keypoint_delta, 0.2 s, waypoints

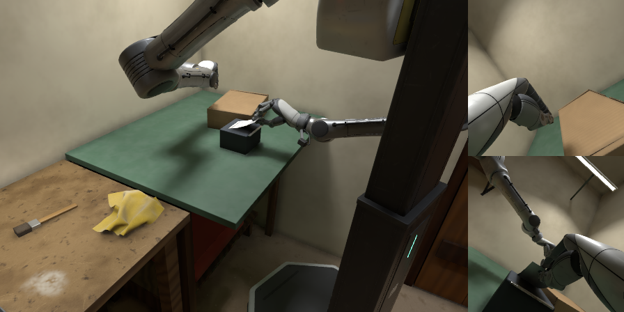R 91 429 1007, -75 50 44, -43 -87 25, 0, tips 17 43 134, 25 54 135, 7 55 135, -11 51 130. L -63 374 1206, 22 79 58, -28 62 -73, 0, tips 18 -46 135, 18 -55 136, 7 -48 71, -11 -45 63. Base. Camera 1350, 1 50 87, 100 -3 0

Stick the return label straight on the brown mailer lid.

R499495502499499499499499499t498517493i498490496m499493496r500500500 L500500500t503477490i505524489m500500500r500500500 B500500500
